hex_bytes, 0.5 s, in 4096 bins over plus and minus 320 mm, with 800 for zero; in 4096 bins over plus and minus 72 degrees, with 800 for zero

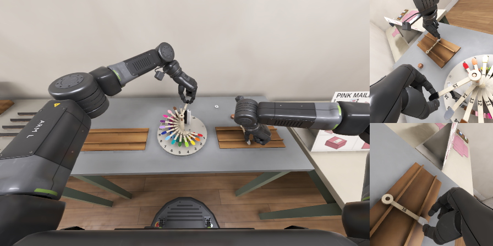R 307 491 305, 0 100 0, 100 0 2, 9, tips 14 30 124, 15 64 125, 6 44 74, -10 41 66, -22 39 60. L 13 395 463, 0 100 0, -97 0 22, 2, tips 15 -34 124, 16 -59 125, 6 -44 66, -9 -40 58, -20 -37 55. Base. Head 0 49. Camera 1389, 0 77 63, 100 0 0

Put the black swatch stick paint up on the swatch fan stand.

80B802876800800800E0A8067F480080180F8018008008008008008008008008007FC8148B57FF8017D5FFF800800800800800800800800800800800800800800800800800800800800
